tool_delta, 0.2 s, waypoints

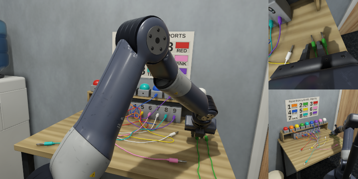R 284 332 710, 20 73 65, 96 0 -30, 26. Base. Camera 1175, 1 20 98, 100 -3 0

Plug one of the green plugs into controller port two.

R496500504 B500500500
